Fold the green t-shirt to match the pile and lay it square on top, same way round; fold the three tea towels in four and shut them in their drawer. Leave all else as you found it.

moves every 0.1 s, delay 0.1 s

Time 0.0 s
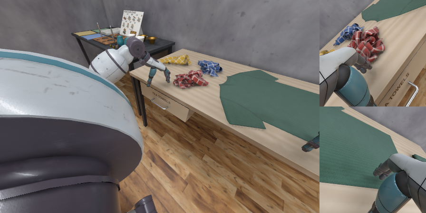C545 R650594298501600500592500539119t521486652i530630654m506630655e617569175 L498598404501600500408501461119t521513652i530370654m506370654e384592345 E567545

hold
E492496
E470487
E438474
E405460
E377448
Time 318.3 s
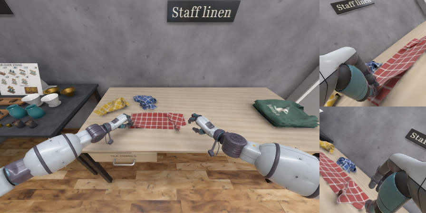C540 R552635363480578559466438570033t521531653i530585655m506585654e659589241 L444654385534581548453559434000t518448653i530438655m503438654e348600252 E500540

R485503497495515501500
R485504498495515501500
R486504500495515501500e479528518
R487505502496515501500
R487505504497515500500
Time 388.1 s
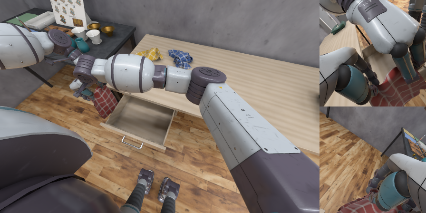C560 R400627337497600501406496534000t517552651i533565654m505569654e541577314 L408627362504600499406504535000t523448651i533432654m506435652e335533286 E520560

hold
hold
hold
R500500499
hold
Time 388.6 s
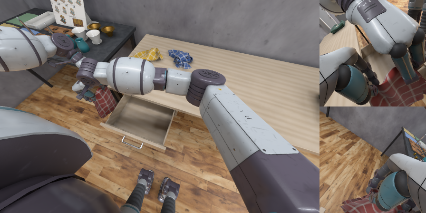C560 R400629337496600501406496534000t517552651i533565654m505569654e540578314 L408629362504600499406504535000t523448651i533432654m506435652e335533286 E520560

hold
hold
hold
hold
hold
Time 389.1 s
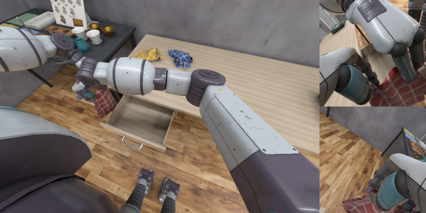C560 R400629337496600501406496534000t517552651i533565654m505569654e541578314 L408629362504600499406504535000t523448651i533432654m506435652e335533286 E520560

hold
hold
hold
hold
hold
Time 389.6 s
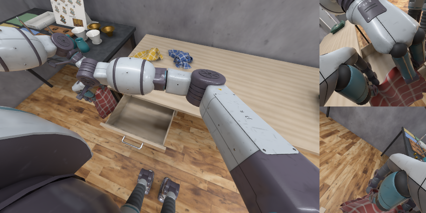C560 R400629337496600501406496534000t517552651i533565654m505569654e541578314 L408629362504600499406504535000t523448651i533432654m506435652e335533286 E520560

hold
R503502499 L503502499
R507505497e507514495 L507505498500500501500
R512508496500500501500e512525490 L512508496
R515510495501500502500e516523490 L515509494501500502500
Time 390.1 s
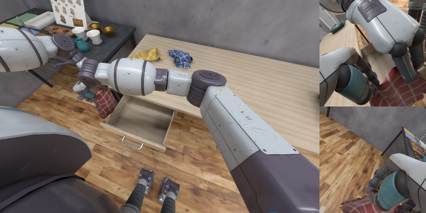C560 R402630336496600501406496534000t517552651i533565654m505569654e543583312 L410630362503600499406503534000t523448651i533432654m506435652e335535287 E520560

R516511494 L516510494
R517512493501500501500 L517512493501500502500
R517513493500500502500 L517513493501500502500
R517513493500500502500 L518512494501500502500
R517513493 L518512493501500502500
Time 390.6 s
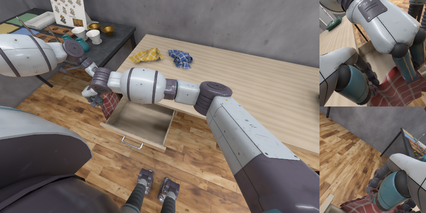C560 R410636333492600503406492534000t517552651i533565654m505569654e554590308 L419636358499600500406499534000t523448651i533432654m506435652e336541289 E520560

R517513493501500501500 L517512493
R517513493501500503500e521521485 L517513493501500502500
R517513493501500503500e520530479 L517513494501500503500
R518514494501500503500e520526480 L518513494501500503500
R517514494501500503500 L517513494502500503500
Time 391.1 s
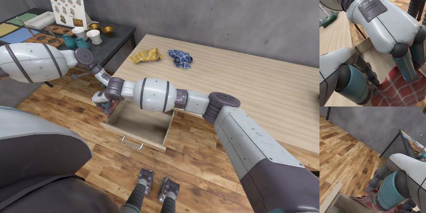C560 R419643330488599504407488534000t517552651i533566654m505569654e565601300 L428643355494600502406494534000t523448651i533432654m506435652e338549291 E520560

R517513493501500503500 L517514494502500503500
R517514494501500503500 L517514494501500503500e506514507
R517515493501500503500 L517514494501500504500e506515507
R517514494501500504500 L517513495502500504500
R516515493501500504500 L517515493501500503500
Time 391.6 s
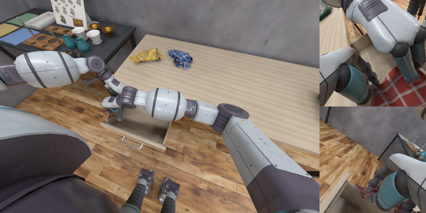C560 R428651327482598507408481533000t517552651i533566654m505569654e576608292 L437651352488599504407487534000t523448651i533432654m506435652e341558294 E520560

R516514494501501503500 L516513494501500503500
R517514494501501503500 L516514494502500503500
R517514493501500503500 L517514494502500503500
R516515493501500503500 L517514494501500503500
R516515494501500503500 L516515494501500503500
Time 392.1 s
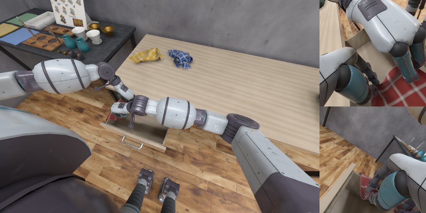C560 R437658324476597509409475533000t517552651i533566654m505569654e586613283 L446659349482598507408481533000t523448651i533432654m506435652e346568297 E520560

R516516494501500503500 L516515494501500503500
R516515494501500503500 L516515495502500503500
R516515494501500503500e518503486 L516515495502500503500
R516515493501500503500 L516514494501501503500
R516515493501500503500 L517514494501501503500
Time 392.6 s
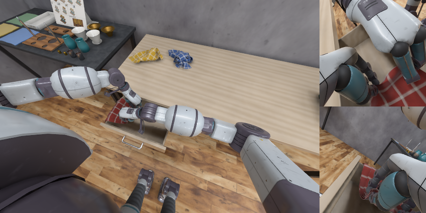C560 R445666321471595511411469533000t517552651i533566654m505569655e596616275 L454667346477597509409475533000t523448651i533432654m506435652e352578300 E520560

R517514494501500503500 L517514495501500503500
R516513494501500503500 L517514494501500503500
R517513493501500503500 L517513494501500503500
R517513493 L517513494502500502500
R518513493500500502500 L517512494502500502500
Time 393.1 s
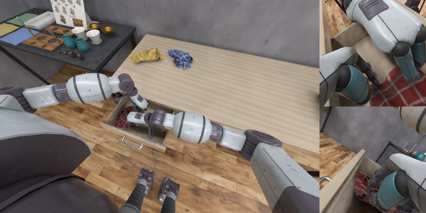C560 R454674317466593513413463532000t517552651i533566654m505569655e604617266 L463674343471595510410470532000t523448651i533432655m506435652e359588303 E520560

R518513493500500502500 L518512493501500502500
R518512493501500502500 L519512494501500502500
R518511493501500502500 L519511493501500502500
R519510492501500503500 L519510493501500502500
R519509493 L519509494
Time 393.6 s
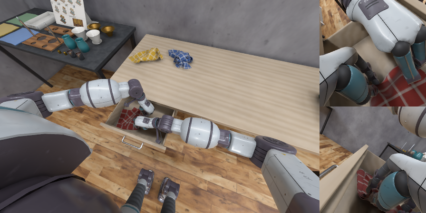C560 R464680314462592514414460531000t517552651i533566654m505569655e613615260 L473680339468594512412466531000t523448651i533432655m506435652e367598305 E520560

R519508493 L519508493501501501500
R519507492 L519507493e515511506
R520506492 L519506494
R518505493 L519504494500500500500
R516504494 L516504495
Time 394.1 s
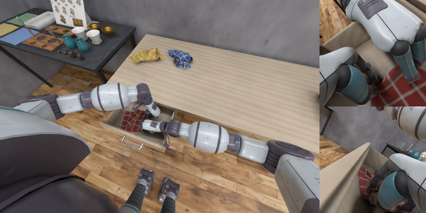C560 R474684310461591515415458531000t517552651i533566654m505569655e620611256 L483684335466593512412464532000t523448651i533432655m506435652e375604307 E520560

R512503495 L512503496
R508501497 L508502497
R504501498
R501500499500500500500 L501500500
hold
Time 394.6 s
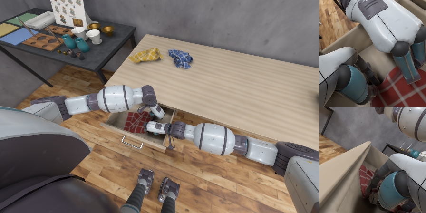C560 R479685308461591514415458531000t517552651i533566654m505569655e623609254 L488685333466593512412464532000t523448651i533432655m506435652e378607308 E520560

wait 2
R498497501 L497497502
R495493503500500499500 L495492503500500499500
R492488504499500498500 L492488505499500498500
R489485505499500498500 L490485505499500498500
R488483507499500498500 L488483506499500498500
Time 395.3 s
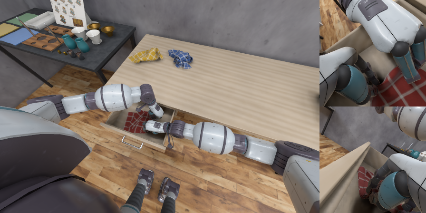C560 R477681309462592513414460532000t517552651i533566654m505569655e622609257 L485681335468594512412466532000t523448651i533432655m506435652e374603308 E520560

R487482507499500498500 L487481506499500497500
R486481506499500497500 L485481507498500497500
R485482506499500496500 L485482506498500497500
R484482506499500496500e488498516 L485483506498500496500
R484482506499500496500 L484483506498500496500
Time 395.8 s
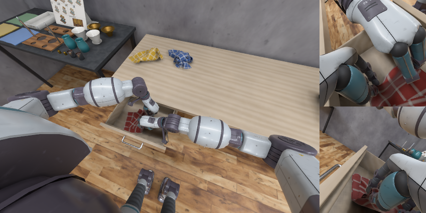C560 R469672313467594511412465532000t517552651i533566654m505569655e616609264 L478672338473596510410472533000t523448651i533432655m506435652e366594306 E520560

R484482507499500496500 L483483507499500496500
R484483506499500496500 L483484506498500496500
R483483506499500496500 L483484506498500496500
R483484506499500496500 L483484506498500496500
R482484506498500496500 L483484506498500496500
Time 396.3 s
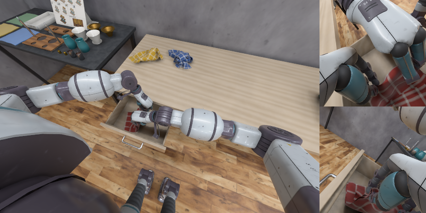C560 R461663316474596509410473533000t517552651i533566654m505569655e608608274 L470663341481598507408480534000t523448651i533432654m506435652e356584303 E520560

R482484506498500496500 L483484507499500496500
R483484506499500496500 L482485507499500496500
R483485507499500496500 L482486507498499496500
R482485507499500496500 L481486507498499497500
R481486507499500497500 L481486507498500497500
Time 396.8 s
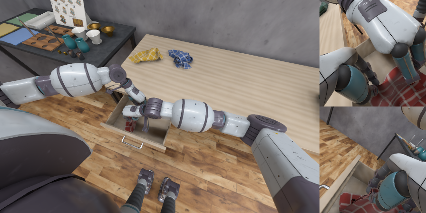C560 R452655319482598506408481533000t517552651i533566654m505569655e597605285 L461655344488599504407487533000t523448651i533432654m506435652e349573299 E520560

R481486507499500497500 L481487507499500496500
R481486507499500496500e478489521 L482488507499500496500
R481486507499500496500e478488520 L481487507498500497500
R481487507499500497500e478490518 L481488507498500497500
R482489506499500497500 L482490507499500497500
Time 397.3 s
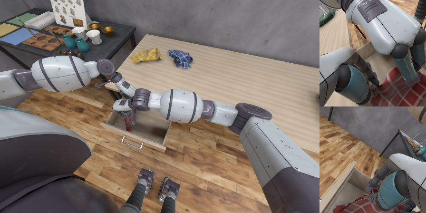C560 R442648323488599504407487534000t517552651i533565654m505569655e585600295 L451647348494600502406494534000t523448651i533432654m506435652e343562295 E520560

R485491506 L484491506499500497500
R489493504500500498500 L488493504
R492496503 L493496502499500499500
R496497502 L496498501
hold
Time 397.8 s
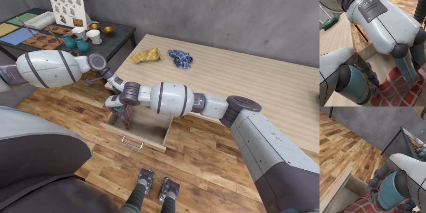C560 R435644325492600503406491534000t517552651i533565654m505569654e578597299 L444644350498600500406498534000t523448651i533432654m506435652e341557293 E520560

hold
hold
hold
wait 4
R502503498 L503502499
R505505496500500501500 L505505497501500501500
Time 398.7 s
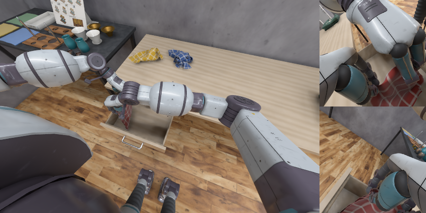C560 R436644325492600503406491534000t517552651i533565654m505569654e579597299 L445644350498600500406498534000t523448651i533432654m506435652e341557294 E520560

R508508495 L508508495
R510510494500500502500 L511510493501500502500
R512512493501500502500 L512512492
R513513492501500502500 L513513493501500502500
R513513492501500502500 L513513493501500503500
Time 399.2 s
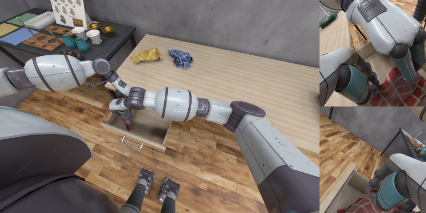C560 R441649322488599504407487534000t517552651i533565654m505569654e585602293 L450649347495600502406494534000t523448651i533432654m506435652e343563295 E520560

R512514493501500503500 L513513493501500503500
R513514494501500503500e516507486 L513513494501500503500
R513514493500500503500e516506486 L513513494501501503500
R513513494501500503500e516507485 L513513495502500503500
R514514495501501503500e516508484 L514514495502500503500
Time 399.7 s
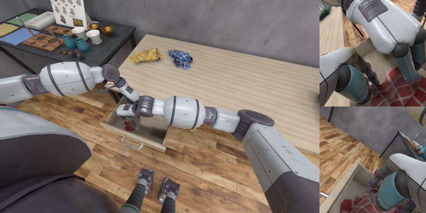C560 R448657318483598506407482533000t517552651i533566654m505569655e594606285 L457657343489599504407488534000t523448651i533432654m506435652e347572297 E520560

R514515495501500503500 L514514495501500503500
R514515495501500503500 L514514495501500503500e510514507
R513514495501500503500 L513513496501500503500
R513514495501500503500 L513513495501500503500
R514514495501500503500 L514514495502500503500
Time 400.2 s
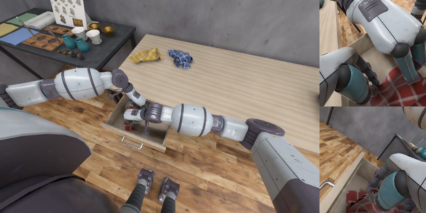C560 R455664316478597508409476533000t517552651i533566654m505569655e602609276 L464664341483598506407482533000t523448651i533432654m506435652e353580301 E520560

R514513494501500504500 L514514495502500503500
R514513494501500504500 L514513495501500503500
R513514494501500503500 L513513495501500503500
R513515495501500503500 L514514495502501503500
R513514495501500504500 L514514495502501503500
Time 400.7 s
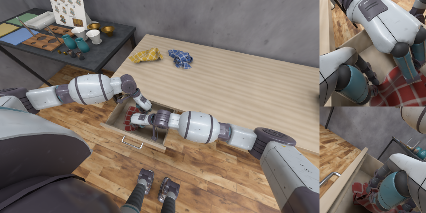C560 R462672313471595510410470532000t517552651i533566654m505569655e610612268 L471672338478597508409476533000t523448651i533432654m506435652e360590303 E520560

R514513495501500504500 L514513495501500504500
R515513494501500503500 L515513495501500504500
R515513494501500503500 L515512495501500503500
R515512494501500503500 L515511495502500502500
R515511495501500503500 L515511495502500502500
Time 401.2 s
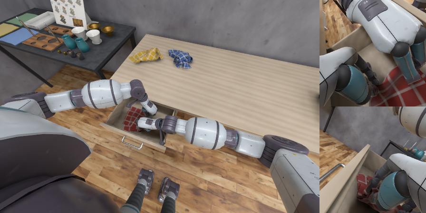C560 R470678310466593512412464532000t517552651i533566654m505569655e616611260 L478678335472595510410470532000t523448651i533432655m506435652e368598305 E520560

R515510495501500502500 L516511495501500503500
R516510495501501502500 L517510495501500503500
R516510494501500502500 L516509495501500502500
R515510494501500502500 L515509495501500502500
R513507496501500502500 L513507496
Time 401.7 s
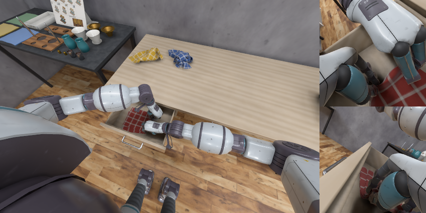C560 R478684308462591514414459531000t517552651i533566654m505569655e622609255 L487684333468594512412466532000t523448651i533432654m506435652e376606307 E520560

R510506497 L510505497501500501500
R507503498500500501500 L507504499
L503503499
R501501499
hold
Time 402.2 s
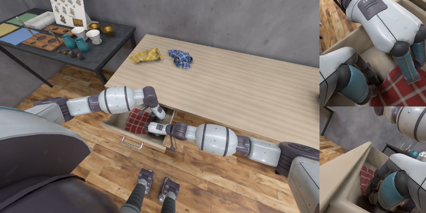C560 R481685307460591514415458531000t517552651i533566654m505569655e625607254 L490685332467593512412464531000t523448651i533432654m506435652e379609307 E520560

hold
R501499499
R501498499t507525490i496484493m501489495
R501498500t505505498i497498498m501498498
R501497500t505489502i498510501m501507500
R501497499t505483502i500514501m501512500
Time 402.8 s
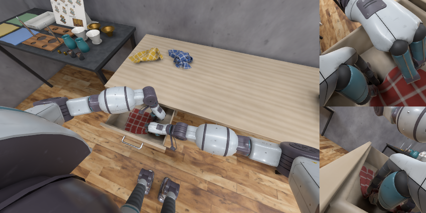C560 R481684307460591514415458531001t518549652i530570654m505571654e625607254 L490685332467593512412464531000t523448651i533432654m506435652e379609307 E520560

R501496499t505478502i500518500m501516500
R502492499t501485501m500511500
R503485499t500494500i500505500m500505500
R504476498
R505470497
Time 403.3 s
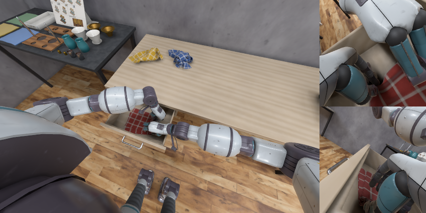C560 R483678306460591514415458531036t522529653i530586655m506586654e628605252 L490685332467593512412465531000t523448651i533432654m506435652e379609307 E520560

R506465496500501500500t500498500i500502500m500502500 L500499500
R508464495500502499500 L500498499500500501500
R510462495499502498500e514487491 L500495499
R512461496499503498500e515484493 L500493499
R514462497499503499500e515483492 L500491499
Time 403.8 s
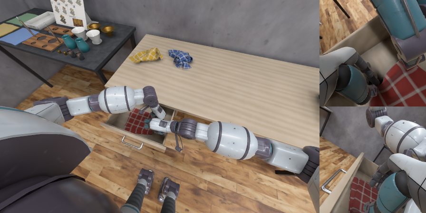C560 R488658304463592515415460535040t522528653i530588655m506588654e636598248 L490684332466593513412464531000t523448651i533432654m506435652e379608308 E520560

R515465496499503499500e515484491 L499490497
R517466497500503498500 L499488498
R518469497500503498500 L499487499
R520473496499502499500 L499483499499500497500
R523476497499502499500 L497479499498500495500
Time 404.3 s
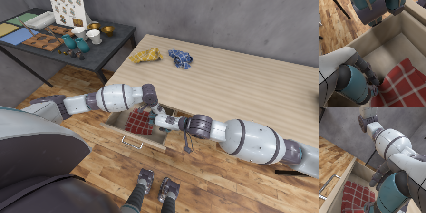C560 R497640301466593516416462539040t522528653i530588655m506588654e644589242 L489677331468594512412466532000t523448651i533432654m506435652e377606308 E520560

R526478497499502499500 L496475500497500494500
R529478497499502499500 L496470499497501494500
R533479497 L496465499497500494500
R536481498499502499500 L495462499497500494500
R537482499e519460475 L495460500497500494500
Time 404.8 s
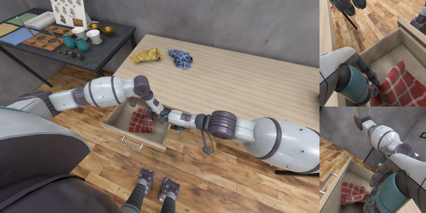C560 R514629300468593517417464543040t522528653i530588655m506588654e655571231 L488660330479597508409477533000t523448651i533432654m506435652e369597308 E520560

R537483500499502499500e517459475 L496458500497500494500
R537484501499502499500e515460474 L496458500497500494500
R536485502499502499500e513464473 L496459500497500494500
R534484503e509469475 L498461500497499494500
R533484503499501500500e507474474 L499462501498499494500
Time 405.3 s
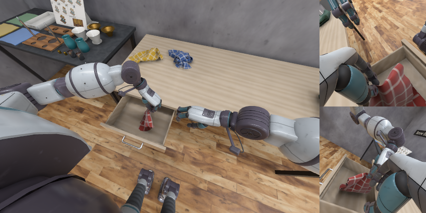C560 R534620300470594518418465546040t522528653i530588655m506588654e662552216 L486637329490599504407490534000t523448651i533432654m506435652e361586308 E520560

R533485504499501500500e505479473 L500462502498499494500
R534485505500501500500e503484472 L501462502497498494500
R535485506 L502462502497498495500
R535487506499501500500 L503462502498498495500e495485503
R534487507 L504460503498498495500
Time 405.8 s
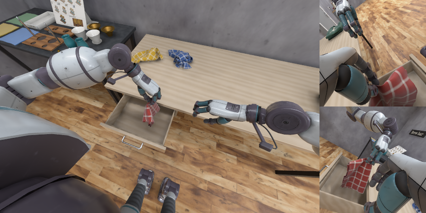C560 R552612303470594518419465548040t522528653i530588655m506588654e664544201 L487616330501600500405501531000t523448651i533432654m506435652e357578309 E520560

R533487507 L504462503498498495500
R532488508500501500500 L505463503498498494500
R531487509 L506462504498498494500
R529488509 L506463504498498494500
R527489509500501499500 L506464504497498495500
